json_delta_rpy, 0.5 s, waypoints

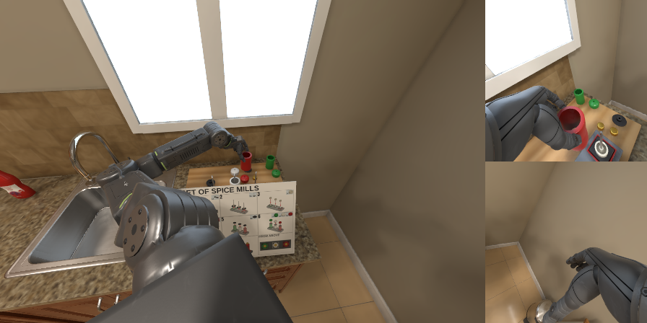R 429 -199 1472, 0 0 -100, 100 0 0, 81, tips 13 -10 103, 18 89 104, 3 90 105, -11 90 102, -24 88 86. L 397 532 1163, 28 -32 -91, -74 -67 0, 28, tips 12 -11 105, 13 -66 105, 6 -37 53, -8 -35 47, -18 -35 42. Base. Head 58 42. Camera 96 73 1619, 39 63 -67, 85 -53 0

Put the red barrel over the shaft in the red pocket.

{"right": {"position": {"x": 0.1, "y": -0.2, "z": -0.3}}, "left": {"position": {"x": 24.7, "y": -47.4, "z": 8.7}, "rotation": {"roll": -0.2, "pitch": -0.4, "yaw": -3.9}, "grip": 0.16, "thumb": {"thumb_x": 3.0, "thumb_y": -22.0, "thumb_z": -5.0}, "index": {"index_x": 2.0, "index_y": 22.0, "index_z": -5.0}, "middle": {"middle_x": 0.0, "middle_y": 0.0, "middle_z": -0.1}, "ring": {"ring_x": -0.1, "ring_y": -0.2, "ring_z": -0.1}, "little": {"little_x": 0.3, "little_y": 0.0, "little_z": -0.2}}}
